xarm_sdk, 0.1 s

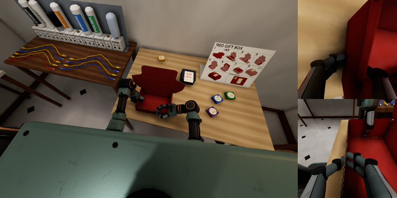R 369 -28 64, 1 80 -60, 100 -1 0, 0, tips 0 -11 144, 12 4 146, -12 4 146. L 458 127 23, 2 -25 -97, -4 -97 25, 16, tips 0 19 144, 12 -13 144, -12 -14 144. Base. Camera 116 7 738, 46 5 -89, 12 -99 0
right.set_servo_cartesian([368.7, -28.3, 63.9, 179.8, -53.2, 89.4])
right.set_gripper_position(0)
right.move_thumb(0.0, -11.1, 144.4)
right.move_index(11.5, 4.3, 145.9)
right.move_middle(-11.5, 3.8, 145.5)
left.set_servo_cartesian([457.5, 127.4, 22.7, 165.6, -1.9, -1.8])
left.set_gripper_position(107)
left.move_thumb(0.0, 19.4, 143.9)
left.move_index(11.5, -13.2, 144.5)
left.move_middle(-11.5, -14.0, 144.3)
base.move(0.0, 0.0, 0.0)

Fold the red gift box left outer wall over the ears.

right.set_servo_cartesian([367.9, -29.4, 64.3, 179.8, -53.2, 89.5])
right.move_thumb(0.0, 2.1, 138.2)
right.move_index(11.5, -7.0, 140.5)
right.move_middle(-11.5, -3.9, 141.9)
left.set_servo_cartesian([458.0, 130.9, 20.2, 165.6, -2.0, -1.7])
left.set_gripper_position(0)
left.move_thumb(0.0, -6.5, 130.3)
left.move_index(11.5, 3.1, 136.3)
left.move_middle(-11.5, 4.3, 136.2)
